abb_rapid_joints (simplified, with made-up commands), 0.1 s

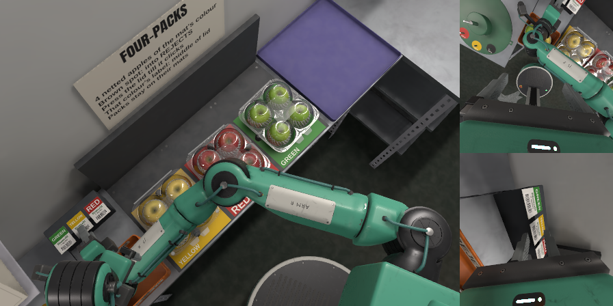R joints 88 -3 -114 64 36 -79 19, 798 23 119, 81 -35 -48, 45 -18 88, 29. L joints 113 24 -87 89 -69 103 -113, 575 75 406, 0 0 -100, 0 -100 0, 110. Torso joints 676. Base. Camera 380 -12 1193, 13 -29 -95, -92 -40 0
T_ROB_R: MoveAbsJ [88.2,-3.0,-114.4,64.4,35.6,-78.8,19.0], v10, fine, tool0;
T_ROB_R: g_MoveTo 29.3;
T_ROB_L: MoveAbsJ [112.9,24.5,-86.7,88.6,-69.2,102.9,-112.9], v10, fine, tool0;
T_ROB_L: g_MoveTo 110.0;
Set_torso [676.4];
Set_base [0.0,0.0,0.0];

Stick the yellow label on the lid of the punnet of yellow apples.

T_ROB_R: MoveAbsJ [87.2,-3.2,-114.6,61.9,35.0,-76.9,18.4], v150, fine, tool0;
T_ROB_L: MoveAbsJ [112.9,24.5,-86.7,88.7,-69.2,102.9,-112.8], v10, fine, tool0;
Set_base [0.0,-0.1,0.0];
